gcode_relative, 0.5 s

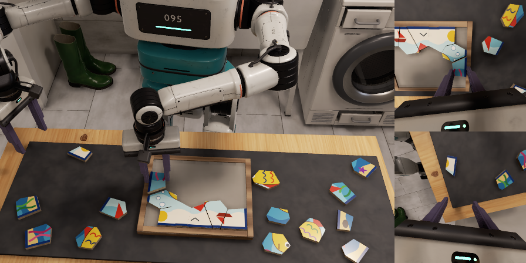R 461 -330 84, 0 0 -100, 97 -25 0, 77. L 502 29 59, 0 0 -100, 28 -96 0, 40. Base. Camera 1047 241 916, -63 -12 -76, -19 98 0

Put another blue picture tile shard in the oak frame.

T2 G91 G1 X2.2 Y-0.1 Z-11.6 A0.0 B0.0 C-0.4 S55.5
